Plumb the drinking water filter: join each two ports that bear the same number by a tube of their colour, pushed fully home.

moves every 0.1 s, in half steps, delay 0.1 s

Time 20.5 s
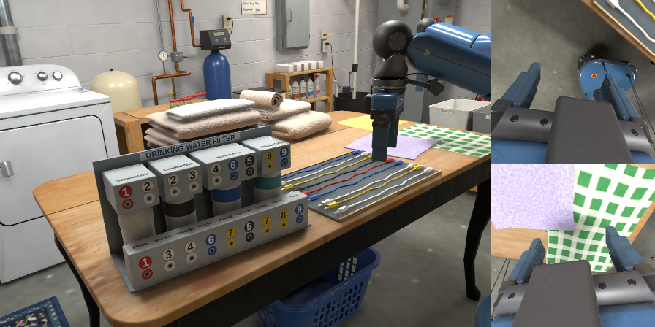C519 R674568649500600500551500586094e714523581 L571568455500600500551500586094e648531448

hold
B501502500
B504506500
B509512500
B514519500
B518525500
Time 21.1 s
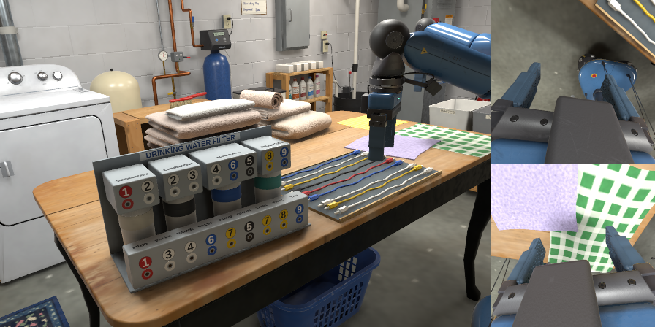C519 R671568647500600500551500586094e711523580 L568567453500600500551501586094e645531447

B522530500
B525535500
B528539499
B530542499
B532544500
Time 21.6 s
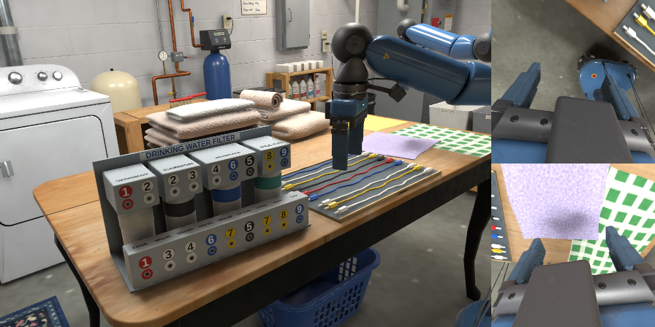C519 R646568637500600500551500586094e686523569 L544568443500600500551500586094e620531436

B533546500
B534547500
B535548500
B535548500
B533546499
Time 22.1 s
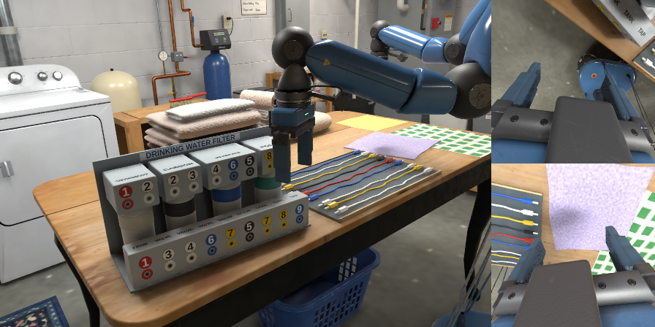C519 R616568624500600500551500586094e656523556 L513568430500600500551500586094e590531424

B531544499
B529541500
B527537500
B524533500
R503500501 L503498501 B520528500
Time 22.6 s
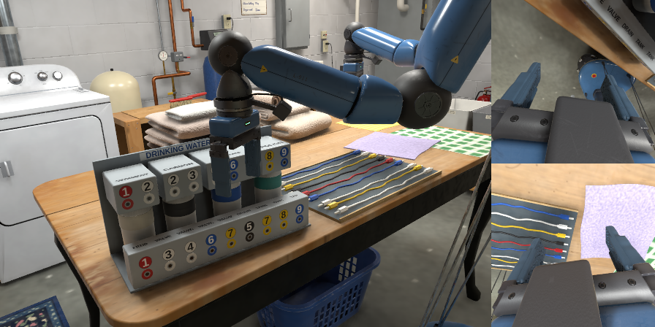C519 R592568613500600500552500586094e632523545 L489568419500600500551500586094e566531413

B516523500
B513517499
B508511500
B504505500
hold
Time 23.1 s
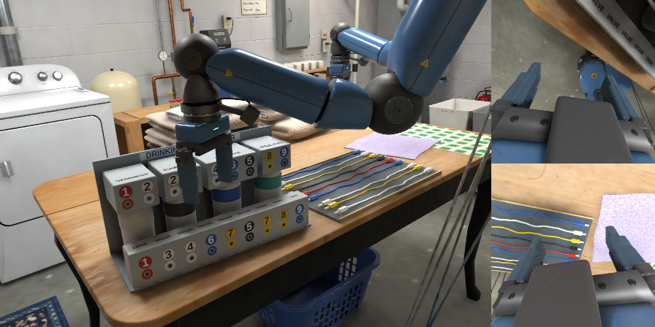C519 R582568609500600500552500586094e623523541 L479568415500600500551500586094e556531409

hold
hold
hold
hold
hold
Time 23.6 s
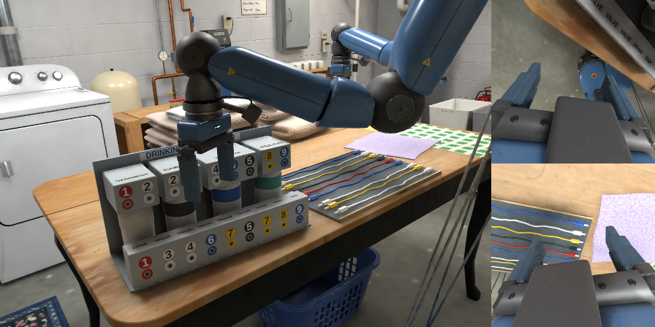C519 R583568610500600500552500586094e622523541 L480568416500600500551500586094e556531409

R500506500e500506500 L500506500e500506500
R502520499e500520500 L502518499e500520500
R503536501e500534500 L503534501e500534500
R500548500e500542500 L500548500e502542499
R498552501e500544500 L498552501e502544499
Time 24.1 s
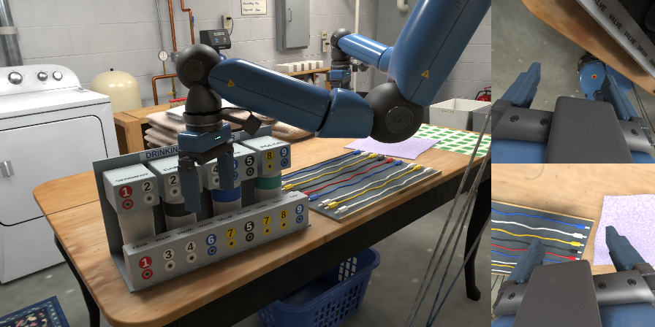C519 R583574609500600500552500586094e622527541 L480574416500600500551500586094e556535409

R500546500e500544500 L500548500e502542499
R500540500e500542500 L500540500e500542500
R502538499e500542500 L500538500e500542500
R502538499e500542500 L500538500e500542500
R500534500e500540500 L500534500e498540501
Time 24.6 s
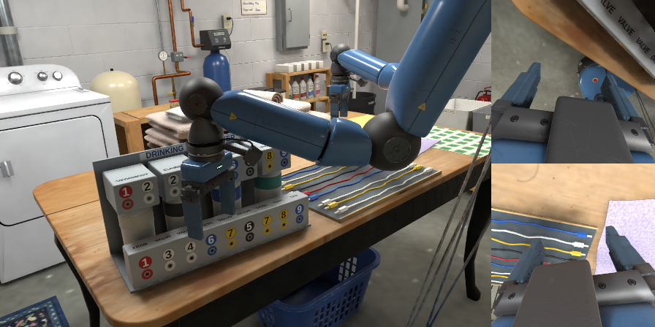C519 R583587609500600500552500586094e622542541 L479588416500600500551500586094e556549409

R500522500e498534501 L500520500e496534501
hold
hold
hold
hold
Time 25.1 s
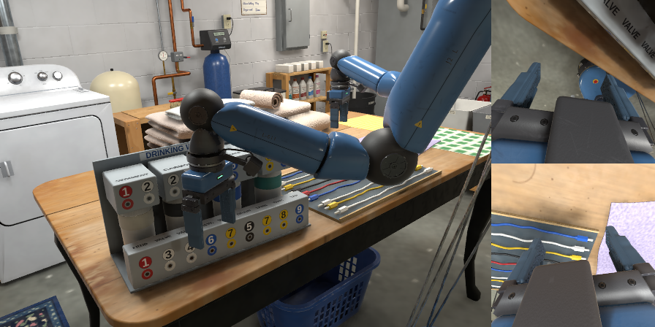C519 R583590610500600500552500586094e622546541 L479590416500600500551500586094e556553409

hold
R501502497503506503460 L504496507505496503460
R503502497506512506460 L508490516511492507460
R506502494510522509460 L512480530518486511460
R508500493511532513500 L518472542526480514500
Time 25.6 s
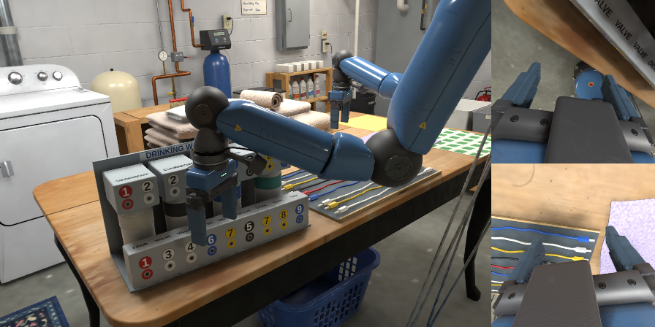C519 R583590609496600504560499580094e625548538 L481588420495600508546496589094e559555409

R513504489511540515500 L523462556532474519500
R517504488511546513460 L527454567534468520500
R517506488506552511460 L532448576532464514500
R519506487499556509471 L534444582530464509460
R521506487496558506500 L534442588529464505460
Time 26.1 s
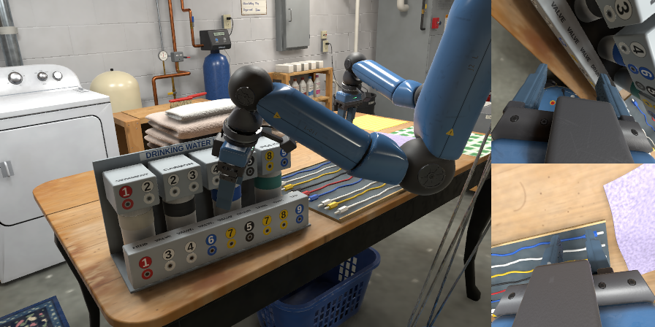C519 R587591606490598515586502550029e630553530 L488576436476593529523476594068e571558409

R520506485496558506500 L536440594526462502461
R521508482496558506500 L541442598520464497500
R523508482495560504500 L543446602518466496500
R523508482495560504500 L545454607516468492500
R523506482495558504500 L546462611514470491500
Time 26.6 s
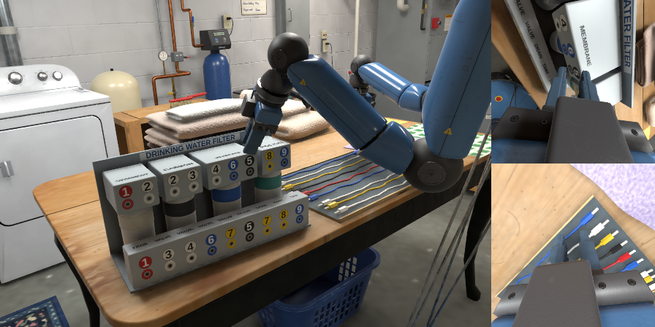C519 R594593601494599515599508491022e634556524 L500560466464586537488456589022e576559415

R527508480497556503500 L546472613511472490500
R527508478499554503500 L548478617511474490500
R527508478499550503500 L548484619511476490500
R527508480499548503500 L550488618510478492500
R525508481499542503500 L548504611508480493500
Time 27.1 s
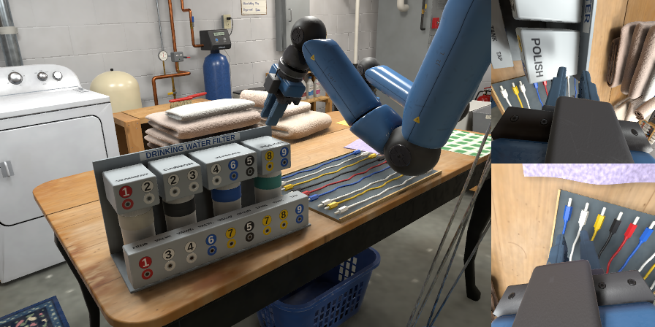C519 R601596595499599515582510444022e638558517 L513554498462585536463450579022e573556429

R521506482499534503500 L542524600506484494500
R518506485499528503500 L534554582501488491500
R517504488498522501500 L527580567494490487500
R513502489497516499500 L522604552482492483500
R509502490497510499500 L516614541473496477500
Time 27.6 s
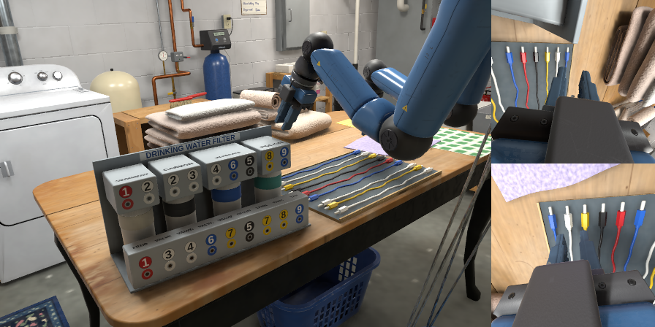C519 R606597591501599514565510425022e640559514 L522571520467590527449459575022e575552440

R506504494494508496500 L513608533468496473500
R507502496494508494500 L511596528465496472500
R505500496492506494500 L511578521468496475500
R505502496492504494500 L510562516474498479500
R503500497494504496500 L506540511483500487500
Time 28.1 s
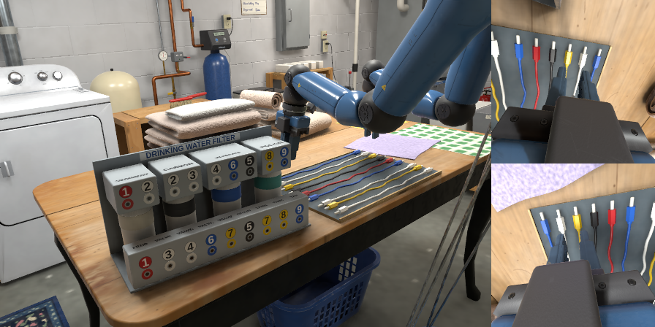C519 R608598590506599508561503421022e639559515 L526594528487599500441492580022e569544454

R501500497497502497500 L503518503491500492500
L502506499
hold
hold
hold
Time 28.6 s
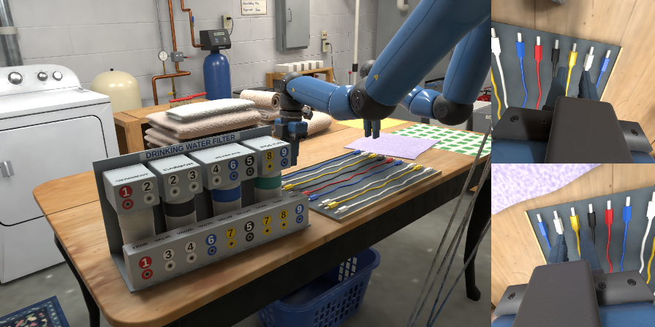C519 R608598590508599506560500420022e638558517 L526598528492599494441500580022e566538460

hold
hold
R502498499
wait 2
R502512499 L500510500
R502526499 L499524498
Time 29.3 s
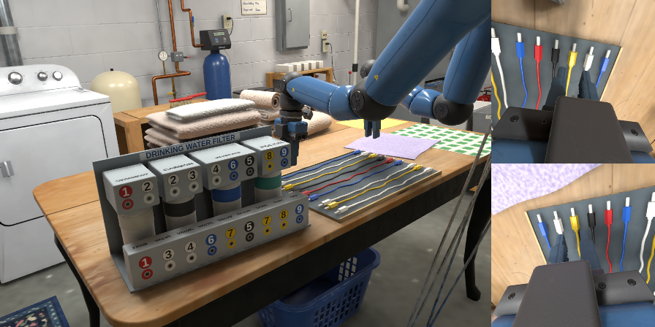C519 R608598590508599506560500420022e638559517 L526598529492599494441500580022e566538460

R501540497 L499540498
R501548496 L499550498
R501542496 L499542498
R501528497 L499526498
R502512499 L499512498502502499500
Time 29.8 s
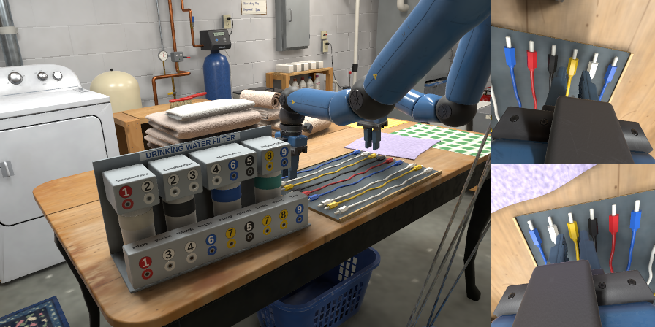C519 R609609589508599506560500420022e639559515 L526609528492599494441500580022e565538461

hold
R500500500 L501500497500500500500
hold
L500500500
R500508500 L501508502
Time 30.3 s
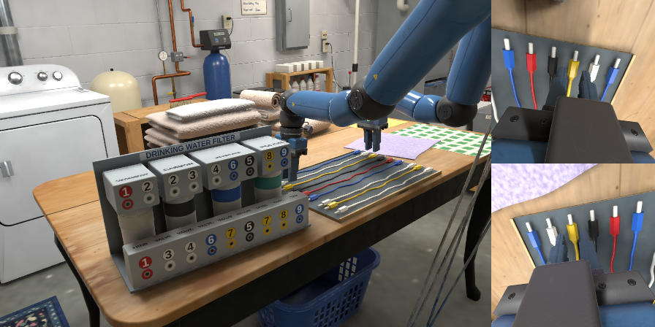C519 R609610589508599506560500420022e640559514 L526610528492600494441500581022e565538460

R500520500 L500518500
R499530498 L500530500
R499534498 L500534500
R500528500 L500528500
R500518500 L500518500
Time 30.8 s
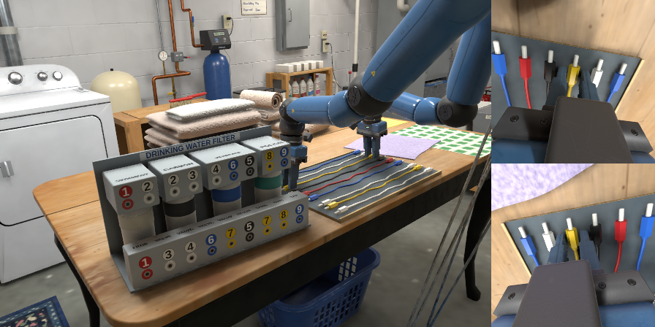C519 R609617589508599506560500420022e640559514 L526617528492600494441500581022e564536462

R500508500 L500510500
R500508500
R500508500498500501500
hold
R500508500500500500478 L502508499500502500478
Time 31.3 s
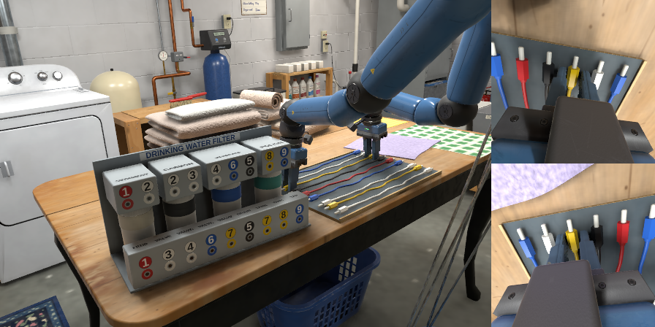C519 R608618589508600506560500420022e640559514 L526618528492600494441500581022e564535463

hold
hold
hold
hold
hold
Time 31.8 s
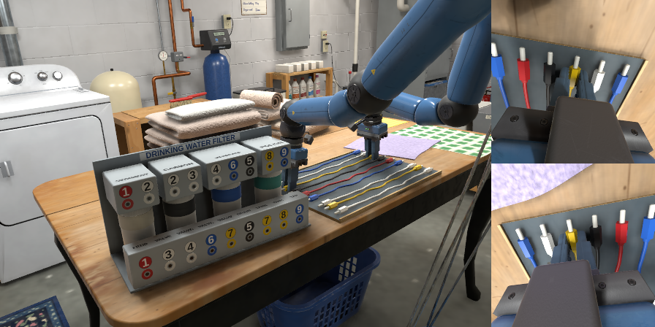C519 R609618589508600506560500420014e640559514 L526618528492600495442500581014e564535463

hold
hold
R498494501 L498492501
R497478499 L499474498501500502500
R494458494500496500500 L501448489503504503500
R492448484501492502500 L502430476506508506500
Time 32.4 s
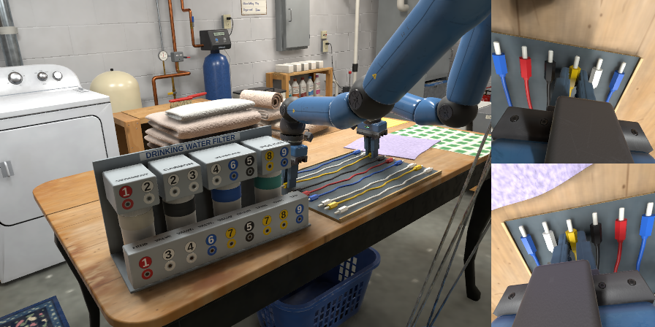C519 R608613589508600506561500421014e640559513 L526612527491600496443498582014e566540458

R489448472503490501500 L504422463510512509500
R484456465503486503500 L506422454513516513500
R481464462503484503500 L504422450515518514500
R475472458503482503500 L504418444518520517500
R473476450503478503500 L506414435520522521500
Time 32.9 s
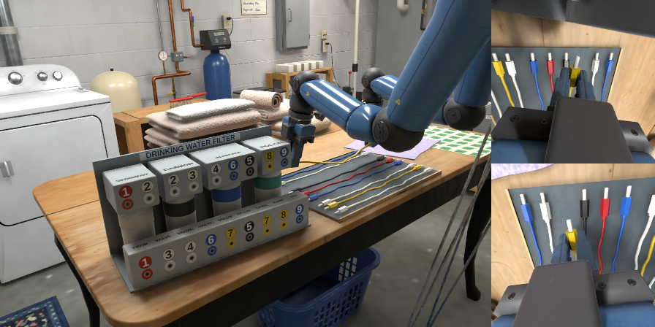C519 R603602579504599510571504430014e642560507 L527590515479597512457480588014e575553439

R471478444503476503500 L507410426520522523500
R469478439502476506500 L509404419523522524500
R466480436502474506500 L509408415518524521500
R463480434502472506500 L510418410513526519500
R459478427502470506500 L508444404505528515500
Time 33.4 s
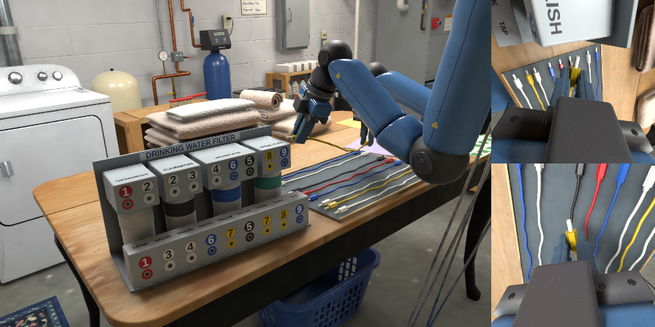C519 R594596562497599513586510449014e648561498 L530566493466587535484457589014e585560417

R454478420504470507500 L506470399497530511500
R450474409505468509500 L500498399494534508500
R445470400506464511500 L491522404492536507500
R441470393506462511500 L479536418489538506500
R440470389504464511500 L468540435489540504500
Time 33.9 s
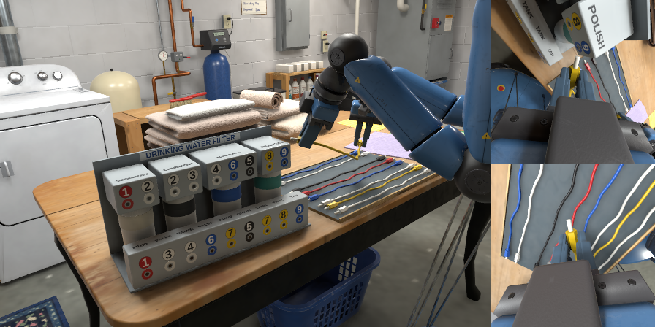C519 R580588536484597516596519480014e656560494 L528566467472586542517462591014e597561402

R438472390504466513500 L460542444487542500500
R435476387504466511500 L455544448487542498500
R434484385503466509500 L455544448487540498500
R433492383503468509500 L454544446489540497500
R435502381499470509500 L454544446491536497500
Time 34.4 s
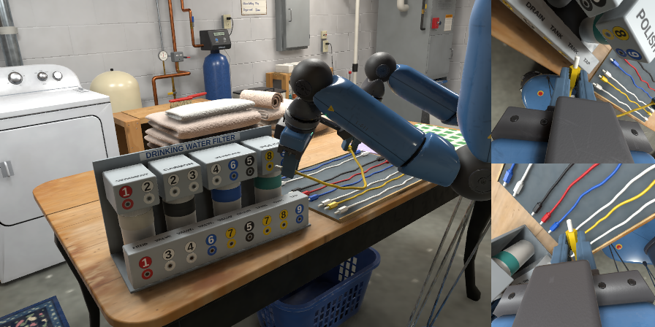C519 R564583509472595514596527509014e655561498 L518577453488591540547470583014e593561406

R435510381496470506500 L455542448492534501500
R435520383494470502500 L455542448492532503500
R436528384494472500500 L455542448494528502500
R434534385492474501500 L458542449493526498500
R434536385490476501500 L458542449492528494500
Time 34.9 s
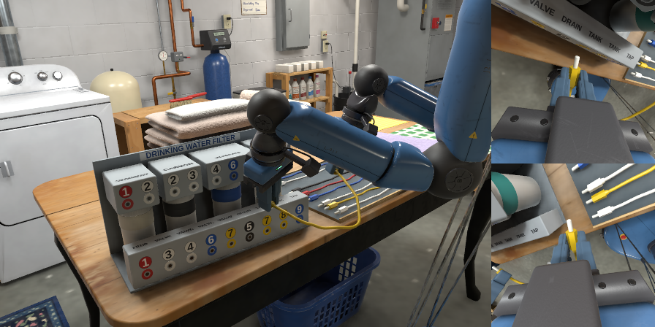C519 R547588477466594503589531534014e641561497 L506589439500593537570474566014e582560407

R436536391492478503500 L458540451491526492500
R440536396494480502500 L459538453489524491500
R450530413494484502500 L468532460488520489500
R461520435497490503500 L475524470492514488500
R474512460499494503500 L485514482493508492500
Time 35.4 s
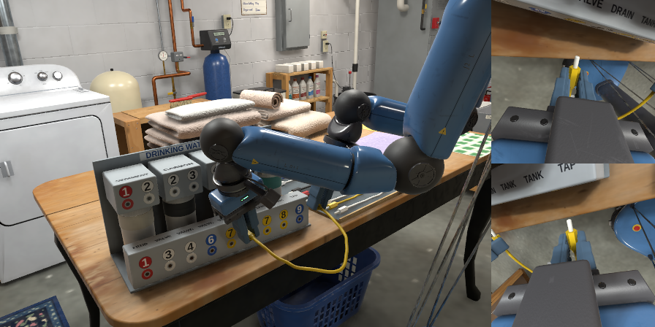C519 R532597450466594492581534547014e625557488 L495600426516595527581472552014e566557407

R487506481 L493504492497504497500
R496502493 L499500498497502499500
hold
R500498500 L500498500500500500500
hold
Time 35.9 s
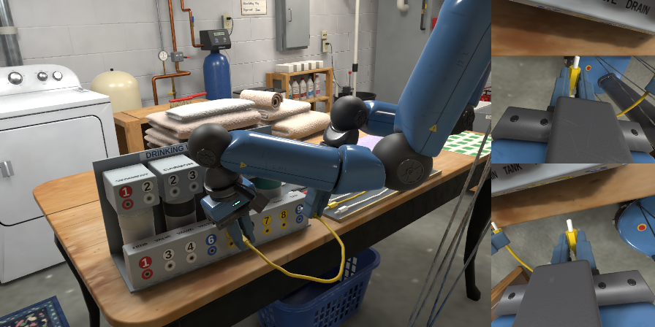C519 R529599445465593491580535549014e621556485 L494601424520595524581470550014e561555407

L500500500
R496502501 L501512508
R491506503 L498526518
R481510506 L497542528500502500500
R473514509 L495554535
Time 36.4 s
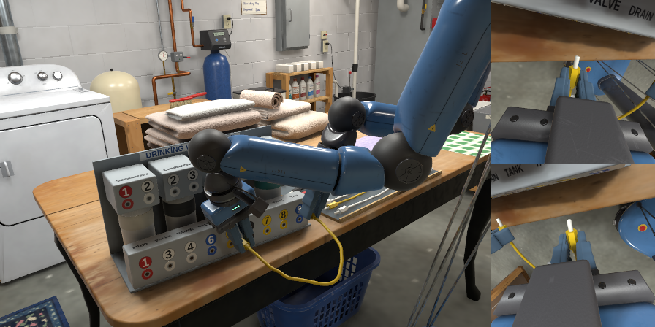C519 R527600446465593491580534549014e619555485 L493606428520595524582470549014e561555408

R475512508 L495544529
R483508506 L495524516
R492504503 L496508512
R498500501 L494502515
L489498518
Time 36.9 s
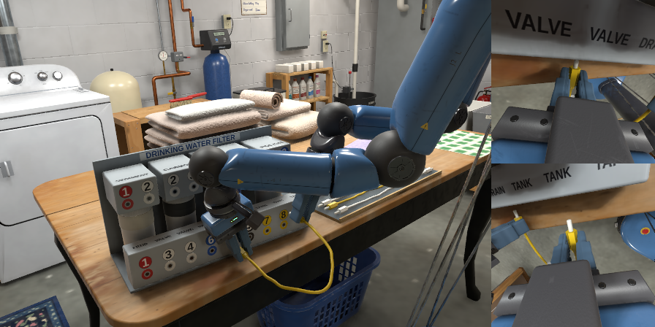C519 R523602447465593491580534549014e617554485 L492613433520595524582470549014e559555410

L487498519
L489498518
L489498518
L492498515
hold
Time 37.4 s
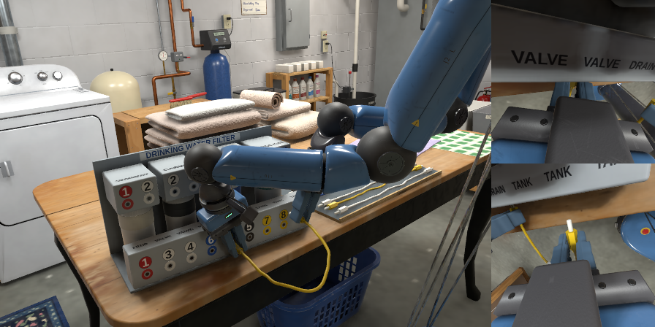C519 R523602447465593491580534549014e617554485 L489613437521595523582470550014e556553412

hold
hold
hold
hold
R499500503
hold
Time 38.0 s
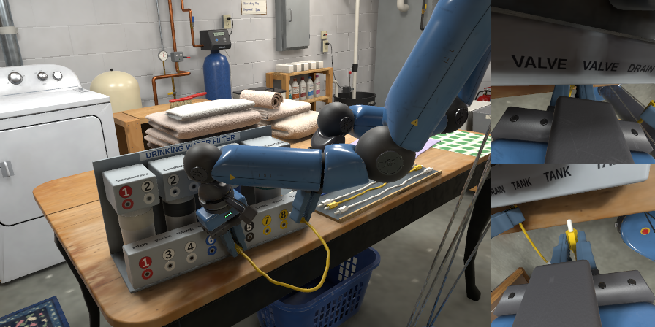C519 R523602447465593491580534549014e617554485 L489613437521595523582470550014e556553412

hold
L493498511503500503500
L489496516
L484496522503500503500
L481496525506500504500
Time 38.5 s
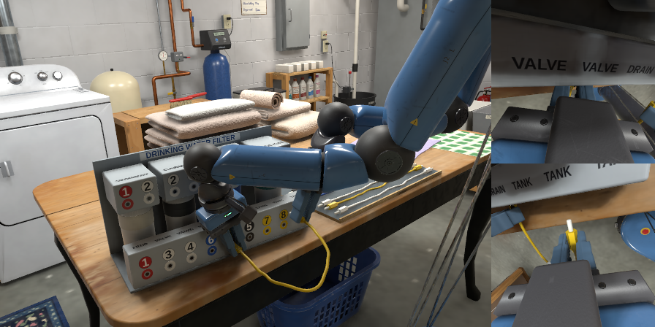C519 R523602447465593491580534549014e616554485 L488613438521595523582470550014e555553412

L481496525
R497502505 L482496523
hold
hold
hold
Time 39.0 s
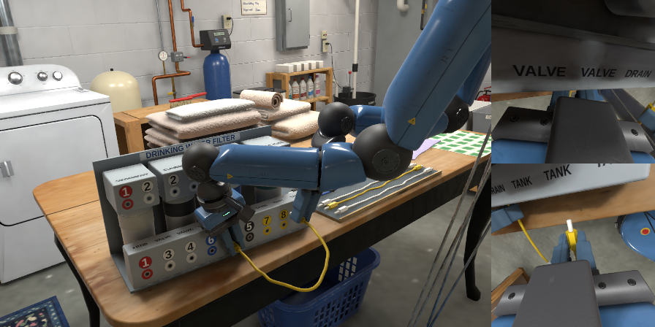C519 R523602447465593491580534549014e617554485 L488613439521595523582470549014e554552412

L485496520
hold
L490496514
L496498506503500503500
L502500499500500500500
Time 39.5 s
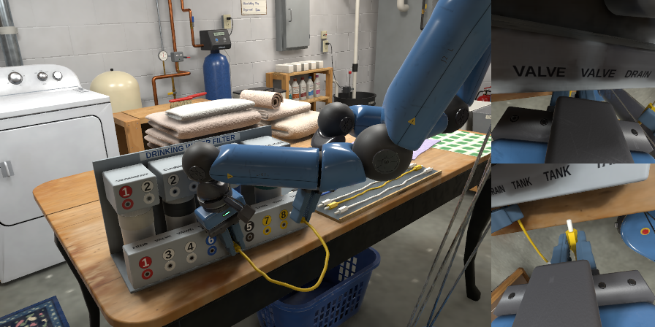C519 R523602447465593491580534549014e617554485 L488613439521595523582470549014e554553412

L504500494
L507500496
hold
hold
hold
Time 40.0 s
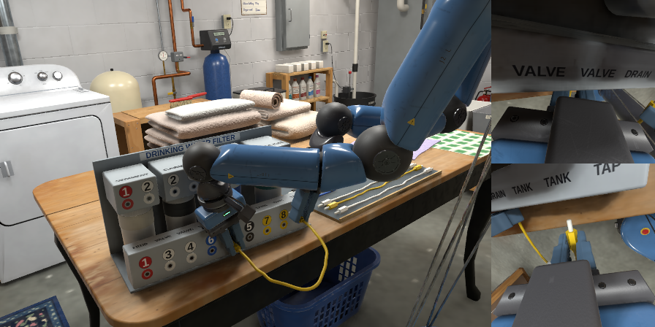C519 R523602448465593491580534549014e616554485 L488613439520595523582471549014e555553412

L504500499499500498510
L503500501499500498508
hold
L502502499
hold
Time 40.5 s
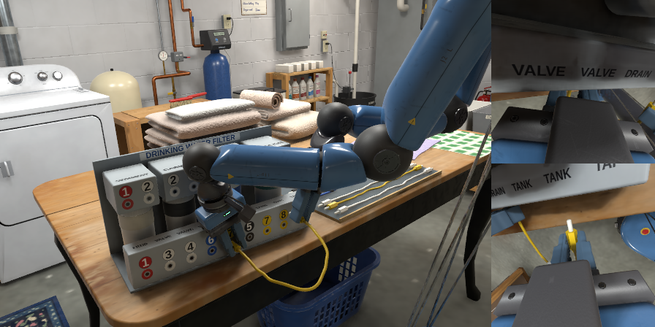C519 R523602447465593491580534549014e617554485 L488613439521595523581470550022e555553412

L500496500
R496502499 L498486494
R491508497 L499470490501500502500
R475524494 L494440489507498508500
R458538489 L488412496514494516500
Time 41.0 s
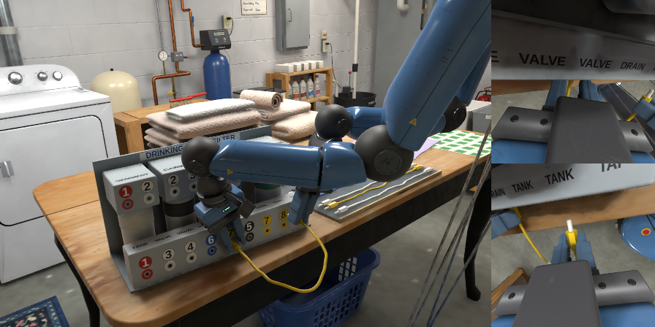C519 R521604447466593491580534549014e616554484 L488608438519595524582471550022e555553412

R454540488 L483390506522492527500
R458536489498500501500 L478376516526490533500
R475522494 L473372526523492537500
R489506499 L468378536516494535500
R494500508 L463402553501498527500
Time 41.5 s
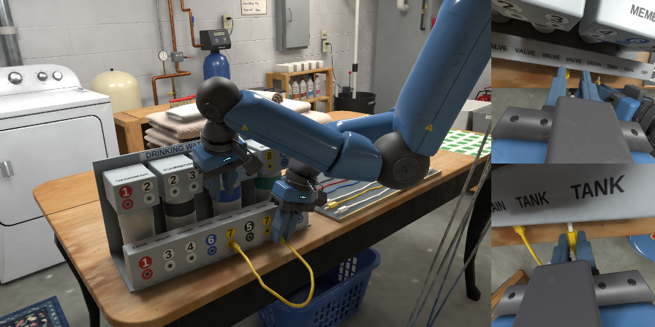C519 R511613445466593490580535548014e605548481 L481574442487590543585488552022e560555409

R492498513 L455428568487500519500
R489500518 L454462570482500508500
R486500522 L460492562482500498500
R487500519 L474506541488500496500
R489498518 L488506521
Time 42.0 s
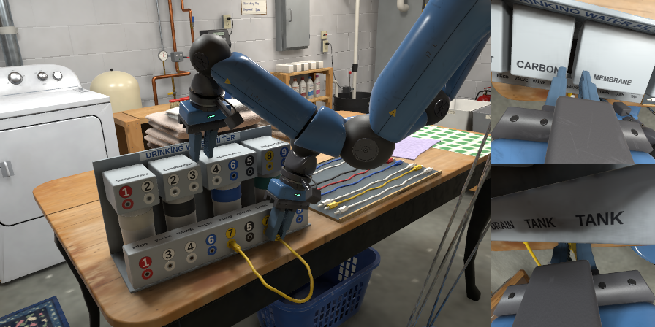C519 R509613449466594490580534548014e604548482 L470565458482594530585500552022e548548420

R490498514 L496504508
hold
hold
R494498508
hold
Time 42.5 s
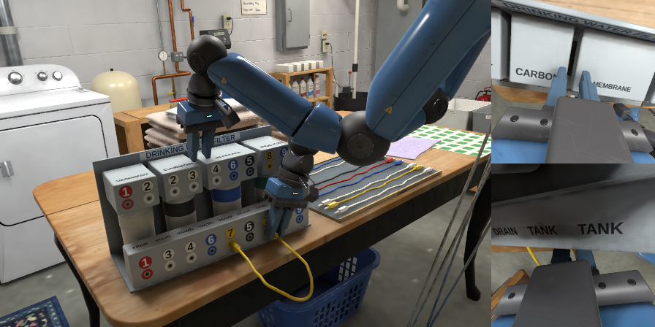C519 R508613450466594489580534548014e603548482 L470565459481593530585500552022e548548420

hold
hold
L499500504
hold
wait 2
R490498514505502503500 L502512499499500498500
